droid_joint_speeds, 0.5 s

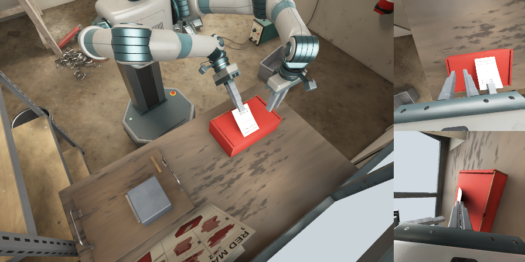R joints 120 1 -114 109 -120 84 31, 664 58 141, 81 -11 -57, -57 7 -82, 0. L joints 110 18 -100 59 108 -97 34, 743 146 164, 0 0 -100, -12 -99 0, 24. Torso joints 527. Base. Camera 940 -400 811, -39 33 -86, 64 77 0

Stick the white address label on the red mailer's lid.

[-0.06, -0.04, -0.04, 0.05, -0.06, 0.04, 0.11, 1.00, -0.13, -0.22, 0.00, 0.00, -0.05, 0.13, 0.20, 0.82, 0.000, 0.000, 0.000, 0.000]
